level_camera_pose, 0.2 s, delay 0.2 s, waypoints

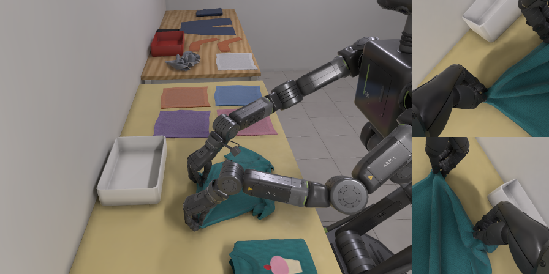R -41 781 946, -3 100 6, -90 0 -44, 0, tips 16 40 125, 22 51 126, 4 50 126, -13 47 122, -28 49 109. L -47 793 766, 0 100 0, 99 0 -15, 0, tips 15 -40 125, 22 -53 127, 3 -48 125, -13 -47 122, -27 -49 109. Base. Camera 823, -1 53 85, 100 3 0
R490695486497600506410500456000t500500500i500500500m500500500r500500500l500500500 L488698442500600500599500485000t500500500i500500500m500500500r500500500l500500500 B500500500

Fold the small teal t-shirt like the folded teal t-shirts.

R490699482500600500410500456001t504542477i496477488m501487492 L488700437500600500599500485000t506461478i496526488m501509495l500499500
